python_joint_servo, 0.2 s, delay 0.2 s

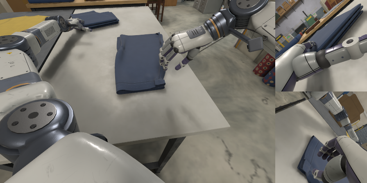R joints 94 -2 -75 65 132 -80 -75, 444 190 108, -5 28 -96, -77 60 21, 32, tips 15 23 124, 21 70 126, 4 71 125, -12 71 122, -28 73 109. L joints 79 86 -86 45 101 -21 -8, 490 889 1, 35 29 -89, -70 -56 -45, 96, tips 122 -3 32, 25 -134 107, 5 -141 113, -15 -133 108, -35 -118 92. Torso joints 461. Base. Head 41 49. Camera 108 49 370, 50 44 -75, 66 -75 0
right.servo_j([1.648, -0.037, -1.313, 1.141, 2.302, -1.396, -1.302])
right.gripper.move(0.032)
right.move_thumb(0.015, 0.023, 0.124)
right.move_index(0.021, 0.070, 0.126)
right.move_middle(0.004, 0.071, 0.125)
right.move_ring(-0.012, 0.071, 0.122)
right.move_little(-0.028, 0.073, 0.109)
left.servo_j([1.377, 1.499, -1.498, 0.780, 1.762, -0.365, -0.133])
left.gripper.move(0.096)
left.move_thumb(0.122, -0.003, 0.032)
left.move_index(0.025, -0.134, 0.107)
left.move_middle(0.005, -0.141, 0.113)
left.move_ring(-0.015, -0.133, 0.108)
left.move_little(-0.035, -0.118, 0.092)
torso.move(0.461)
base.move(0.000, 0.000, 0.000)
head.move(0.721, 0.849)

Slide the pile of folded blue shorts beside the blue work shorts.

right.servo_j([1.649, -0.046, -1.314, 1.129, 2.302, -1.399, -1.304])
right.gripper.move(0.033)
right.move_ring(-0.013, 0.071, 0.122)
left.servo_j([1.317, 1.401, -1.399, 0.480, 2.091, -0.471, -0.534])
left.move_thumb(0.122, 0.000, 0.031)
left.move_index(0.025, -0.133, 0.108)
left.move_middle(-0.003, -0.129, 0.120)
left.move_ring(-0.017, -0.131, 0.111)
